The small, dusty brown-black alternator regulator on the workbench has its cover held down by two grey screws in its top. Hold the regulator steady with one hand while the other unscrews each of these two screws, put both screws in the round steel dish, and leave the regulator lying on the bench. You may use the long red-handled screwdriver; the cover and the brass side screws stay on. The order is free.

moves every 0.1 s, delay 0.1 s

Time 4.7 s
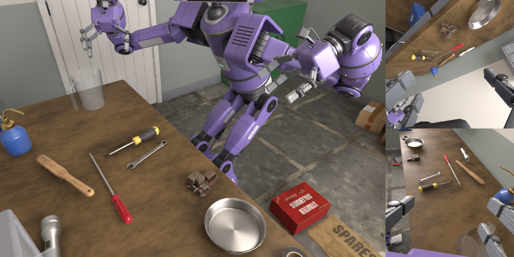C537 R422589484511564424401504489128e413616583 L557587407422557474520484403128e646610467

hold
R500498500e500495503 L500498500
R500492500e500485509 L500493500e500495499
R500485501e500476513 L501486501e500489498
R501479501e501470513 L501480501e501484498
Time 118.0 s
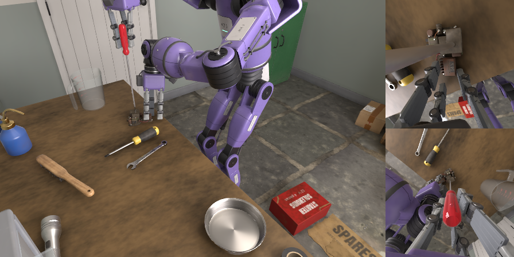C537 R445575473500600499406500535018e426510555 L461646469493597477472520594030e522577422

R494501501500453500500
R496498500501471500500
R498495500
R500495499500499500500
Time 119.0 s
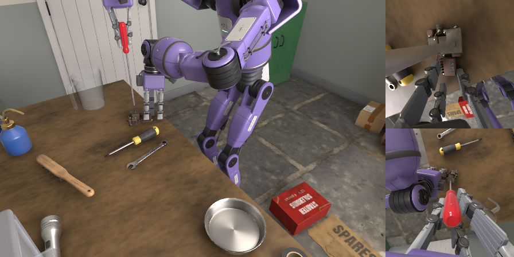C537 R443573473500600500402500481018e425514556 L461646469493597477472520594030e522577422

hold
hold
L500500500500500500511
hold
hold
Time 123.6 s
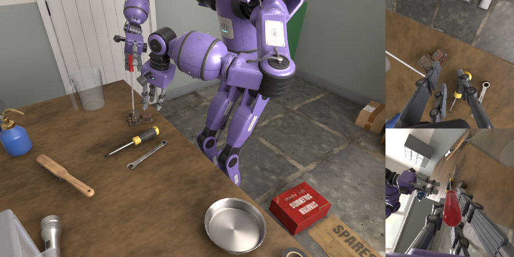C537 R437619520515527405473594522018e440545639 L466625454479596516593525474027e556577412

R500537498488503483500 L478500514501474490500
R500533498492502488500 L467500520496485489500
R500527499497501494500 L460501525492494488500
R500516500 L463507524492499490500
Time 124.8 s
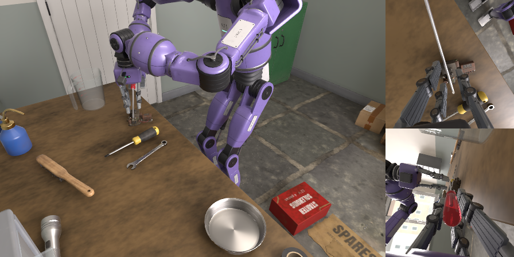C537 R436639520515506401499600506018e438571634 L443635468500600501599499515027e516582427

R501502500499501500500 L500504500
R503505501499502500500 L500510501
R503505502 L500511501
L500508500
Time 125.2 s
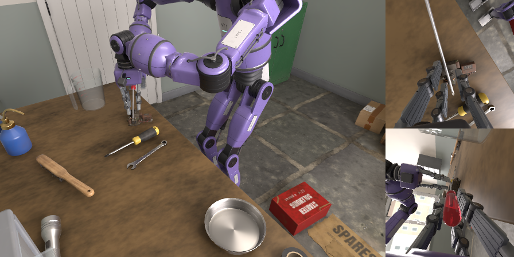C537 R437640520514506401499600506018e439572634 L443637468500600501599499515024e517583428

L500505500
hold
hold
L499501500500500500495
L499501500500500500476
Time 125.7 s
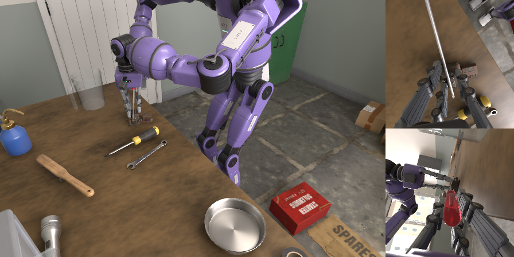C537 R437641520513505401499600505018e439573635 L443640468501600501599499515024e517584428

hold
hold
hold
hold
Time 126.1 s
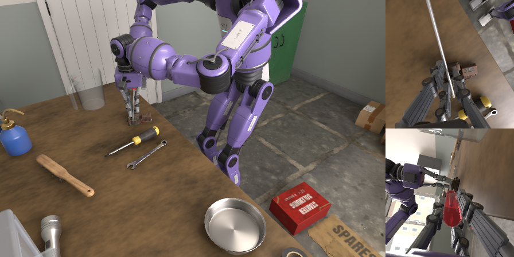C537 R437641520513505401499600505018e439573635 L443640468501600501599499515012e517584428

hold
hold
hold
hold
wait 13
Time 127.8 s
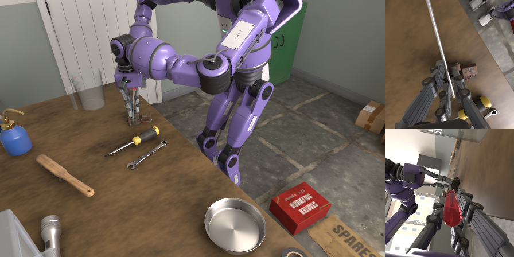C537 R437641520513505401499600505018e439573635 L443640468501600501599499516012e517584428

hold
hold
hold
hold
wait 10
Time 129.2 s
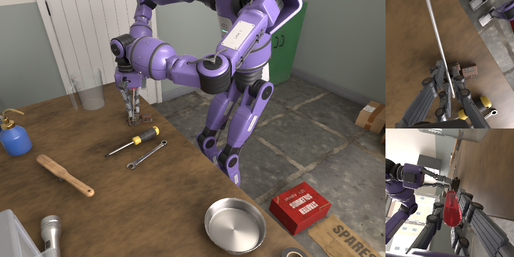C537 R437641520513505401499600505018e439573635 L443640468501600501599499516012e517584428

hold
hold
hold
hold
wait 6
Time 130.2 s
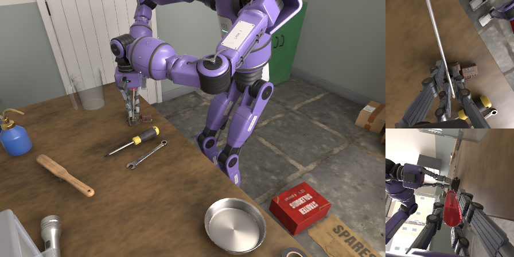C537 R437641520513505401499600505018e439573635 L443640468501600501599499516012e517584428

hold
hold
hold
hold
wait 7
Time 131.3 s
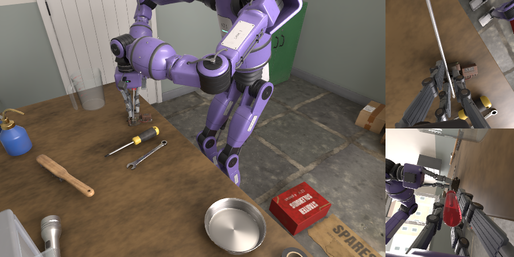C537 R437641520513505401499600505018e439573635 L443640468501600501599499516012e517584428

hold
hold
hold
hold
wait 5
